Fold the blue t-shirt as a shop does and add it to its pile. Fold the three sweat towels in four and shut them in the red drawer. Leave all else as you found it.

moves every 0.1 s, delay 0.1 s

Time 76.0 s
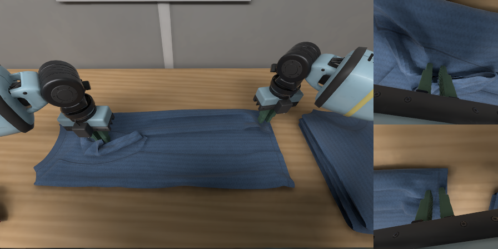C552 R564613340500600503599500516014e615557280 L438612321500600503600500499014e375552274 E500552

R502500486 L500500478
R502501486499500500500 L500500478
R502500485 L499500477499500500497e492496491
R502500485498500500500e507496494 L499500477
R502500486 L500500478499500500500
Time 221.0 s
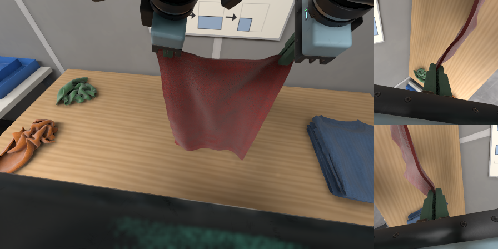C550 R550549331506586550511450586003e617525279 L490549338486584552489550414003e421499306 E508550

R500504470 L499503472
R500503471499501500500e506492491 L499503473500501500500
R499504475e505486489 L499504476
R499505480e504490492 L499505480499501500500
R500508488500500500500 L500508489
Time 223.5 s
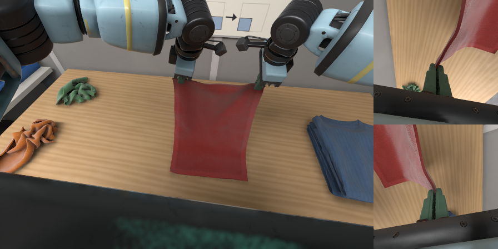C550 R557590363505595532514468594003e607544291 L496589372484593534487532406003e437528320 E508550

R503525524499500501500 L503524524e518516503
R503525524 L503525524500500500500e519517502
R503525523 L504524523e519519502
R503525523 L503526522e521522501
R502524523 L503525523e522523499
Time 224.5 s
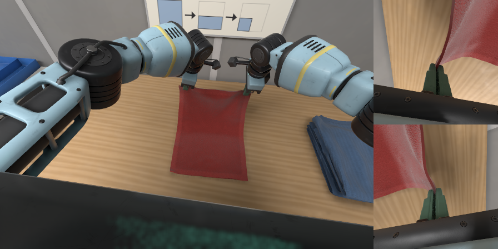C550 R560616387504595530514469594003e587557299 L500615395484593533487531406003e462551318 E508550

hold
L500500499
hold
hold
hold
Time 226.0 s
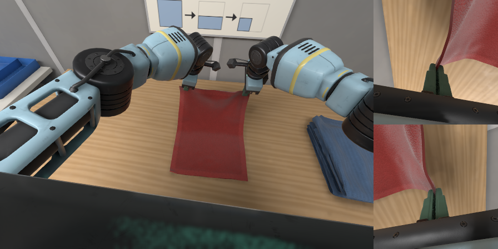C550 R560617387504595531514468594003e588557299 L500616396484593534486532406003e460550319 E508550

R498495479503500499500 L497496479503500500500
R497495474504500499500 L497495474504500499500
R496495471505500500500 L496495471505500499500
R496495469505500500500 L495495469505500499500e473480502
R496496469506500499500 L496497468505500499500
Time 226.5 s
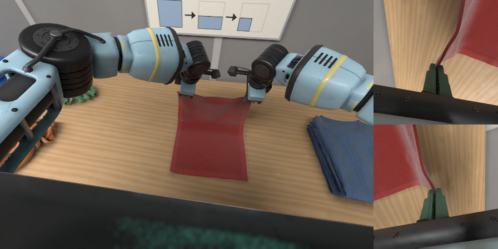C550 R558614373506592540513460591003e604556292 L498613382485589542487541410003e442541322 E508550

R496499469506500499500 L496499468505500499500
R496503469506500499500e519500487 L496503468506500499500
R496506471507500499500 L496506470507500499500
R496507471507500499500 L496508471507500499500
R496510470507500499500 L496510470506500500500
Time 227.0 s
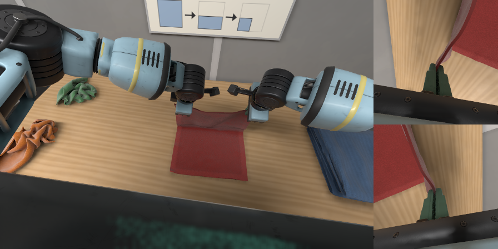C550 R556616357507586551513449585003e614557284 L495615366487584553488552415003e434537322 E508550

R496511471507500499500 L496511470507500499500e499501500
R496513473507500499500 L496513472507500499500
R496516475507500499500 L497516474507500499500
R497519475507500499500 L496519475507499499500
R497520477507500499500 L497520477507500499500
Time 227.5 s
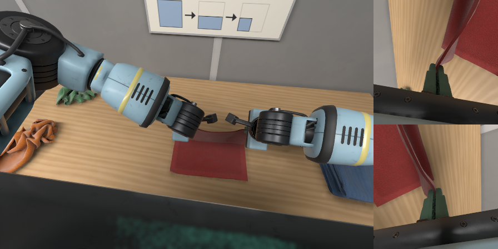C550 R553624342509578562511438577003e618565279 L493623351488576564489563423003e434541322 E508550

R497521478507500499500 L497521477506501499500
R497523479506500499500e500517493 L497523478506501498500
R497524480506500499500e499517494 L497524480505501498500
R498525480505500499500 L497526481505502497500e502528499
R498526480505500499500 L497526480505503497500e496534497
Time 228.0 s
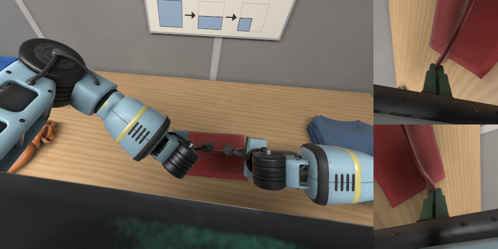C550 R552636330510571570510429570003e618575274 L491636339493569572490571430003e437553322 E508550

R497525481505500499500 L497525481505503497500e492538494
R497525482505500500500 L498525481504503497500e492538492
R498522485504500500500 L498522484504502497500e492533492
R499517488503500499500 L498516488503502498500e491528492
R499509493 L499509493e492517494
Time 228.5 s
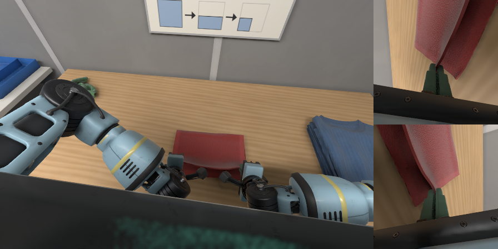C550 R550648321511565575509424564003e616584271 L490648330500564577491576436003e433571318 E508550

R500504497501500500500 L499504497e496507497
L500500500501500499500e499500500
L500501500
L500500500500500500500
hold
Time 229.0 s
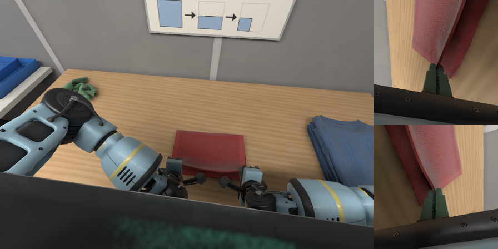C550 R550649320511564576509423564003e616585270 L490649329501564577491577437003e432573317 E508550

L500500500
hold
R501503495 L501503495
R503506489 L503506489500501499500
R504508488 L503508488
R503508490 L502507490500502499500
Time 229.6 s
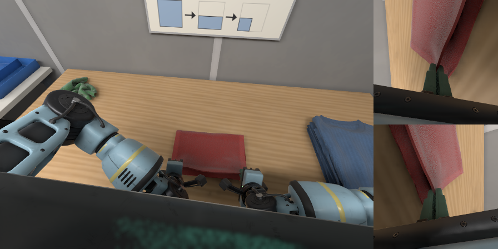C550 R551651317511564576509423564003e617587268 L491651326502564577491577436003e433576316 E508550

R502509493 L501508493
R500509496 L500509496500501499500e496510496
R500506499 L500506499e495508496
hold
L500500500
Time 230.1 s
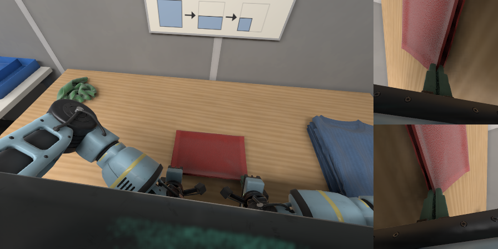C550 R552655315511564576509423563003e616588267 L491654324504564577491577437003e432579315 E508550

hold
L500500500
hold
R500499500500501500510 L500500500500500500510
R500499500500501500506 L500500500500500500506
R499499499500500500506 L500499500500500500511
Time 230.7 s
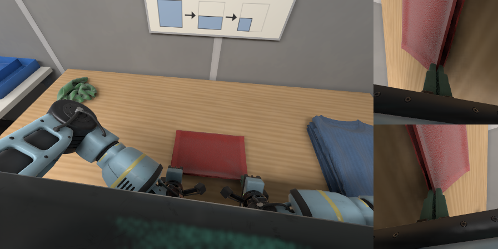C550 R552655315511564576510423564013e616588267 L491654324504564577491577436003e432579315 E508550

L500498499
R500499498 L500498498500500500512
R500498495 L499499495
R499498491 L499498492
R498498489 L498498489
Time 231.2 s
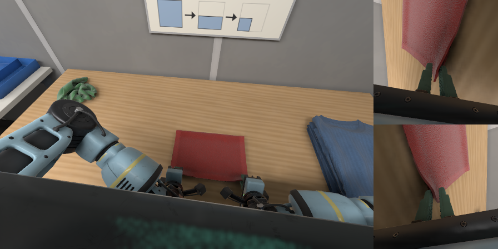C550 R552654313511564576509423564014e617589266 L491654322504564577491576436015e432580315 E508550

R499497489500500500509 L498497488500500500508
R504490490497500500500 L494490491497501499500
R510481491493500501508e515481498 L488481495493503498507
R514475493491500501500e520474497 L484475497491503498500
R514476493491500501500e520475495 L484476497490503498500
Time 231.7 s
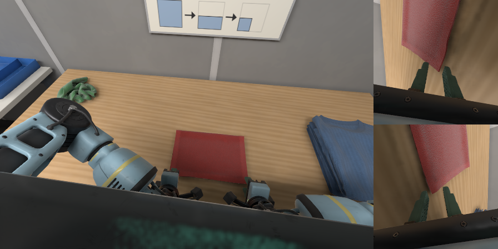C550 R554648308510569571510428569031e622583264 L487647318507569572490572432030e424573316 E508550

R510484495494500501500 L490484497493502499500
R504493498 L496493499
hold
hold
hold
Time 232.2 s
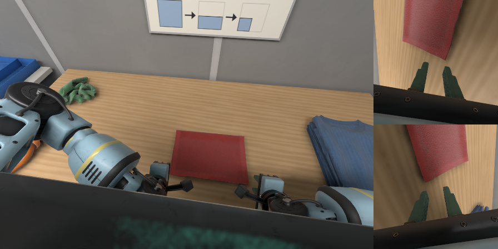C550 R557642306510574566511433574031e625578263 L483642317509575566490567426030e418568317 E508550

hold
E494500
E473501
E441503
E409504
E390506
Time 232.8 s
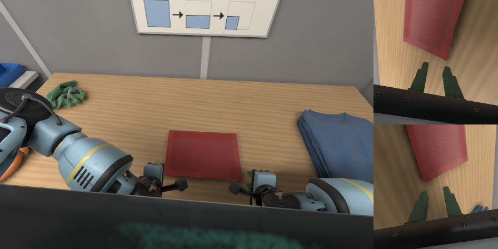C550 R546642314500574567500433574031e620578281 L471642314500574567500567426030e407568304 E500550

E388506
E406505
E439503
hold
hold
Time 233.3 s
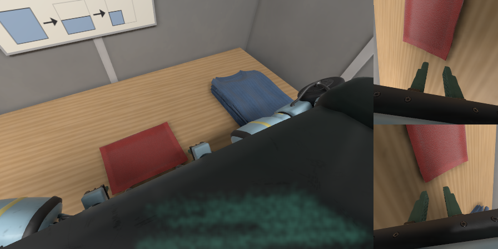C552 R501642326468574559465433565031e582578332 L435641290468574559536567435030e383568252 E471552

hold
hold
hold
hold
R510500499501500500500
R521501497502501499503
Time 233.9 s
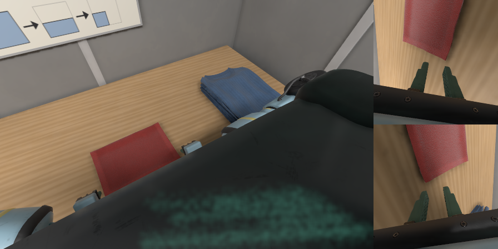C552 R501642326467574558463433564031e581578334 L434641289467574558537567436030e383568249 E470552

R534502496502502499500
R543502495503503499504
R547502495504503499500e537491485
R547502494504503499500e536489484
R546502494503503499500e536487482
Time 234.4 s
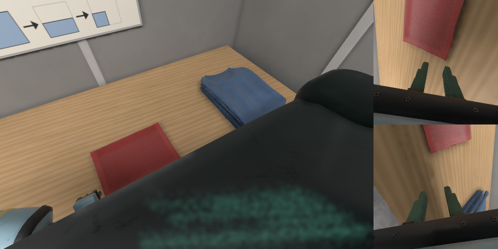C552 R523643323471571564465430562035e599574326 L434641289467574558537567436030e383568249 E470552

R546503494503503499503e537486478
R546502495504503499500e538486473
R547502495504503498500e536483473
R545505495503503498500e530483475
R543508497503503499503e524484477
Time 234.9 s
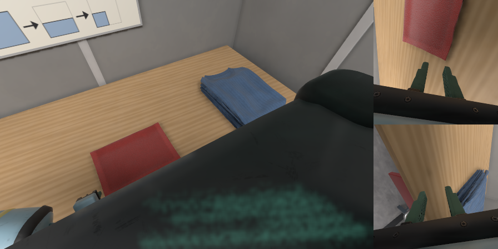C552 R551645319477568570466427559041e618565313 L434641289467574558537567436030e383568249 E470552

R540514499503503499500
R537519501503502499500
R533526503502502499500
R531532505502502499500
R528536506501502499500
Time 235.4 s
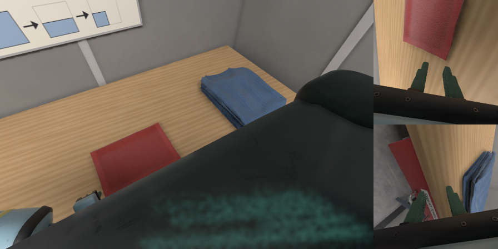C552 R568656320480565574467425557041e622563308 L434641289467574558537567436030e383568249 E470552

R527537506501502499500
R527537507501502499500
R527538507501502499500
R527537506501502499500
R527536506501502499500
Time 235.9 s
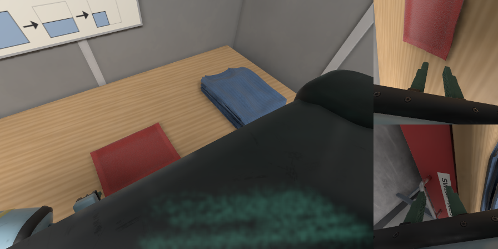C552 R583676323483563576468424556041e618574309 L434641289467574558537567436030e383568249 E470552

R522529505501502499500
R515521503
R508511502500501499500
hold
hold
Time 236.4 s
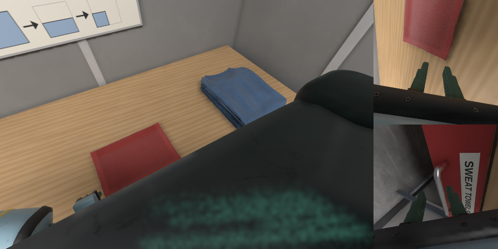C552 R590686325486562577468423556041e615581308 L434641289467574558537567436030e383568249 E470552

hold
R502504510500500500497
R503508520500500500496
R503510524
R503510522
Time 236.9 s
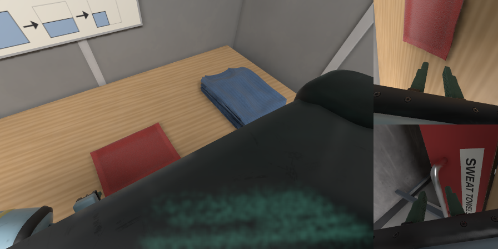C552 R591689332486562577468423556037e614581309 L434641289467574558537567436030e383568249 E470552

R502506514
hold
hold
hold
R500502503500500500495
R500504506500500500491
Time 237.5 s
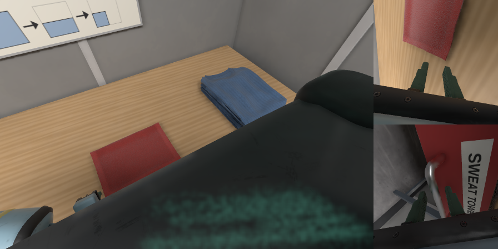C552 R592690336486562577468424556032e613582309 L434641289467574558537567436030e383568249 E470552

R499505506
R499505505
R500503504
hold
hold
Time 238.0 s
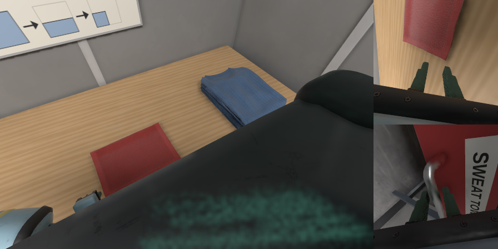C552 R591692338486562577468424556028e612583310 L434641289467574558537567436030e383568249 E470552

R500500500500500500486
hold
hold
R501501498
R501501498500500500493
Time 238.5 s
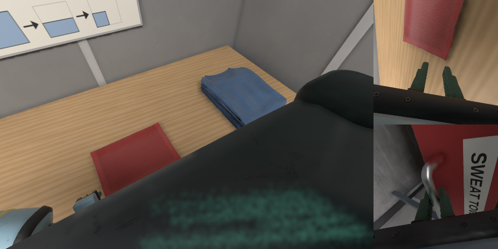C552 R591692339486562577468423556015e612583310 L434641289467574558537567436030e383568249 E470552

R501501498500500500493
R501501498499500500493
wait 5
R503501495
R505501491
R509501485
R513501477
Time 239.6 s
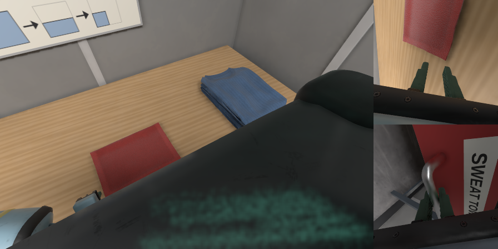C552 R592692338485561578468423555014e612583309 L434641289467574558537567435030e383568248 E470552

R518502468
R521502464
R521502463
R521502464e502505492
R521502464
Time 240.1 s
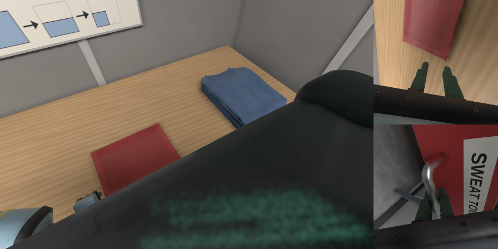C552 R598692327485561578468422554014e614585305 L434641288467575558537567435030e383568249 E470552

R521502464
R522502463
R522502463
R522502464e507506484
R522502464
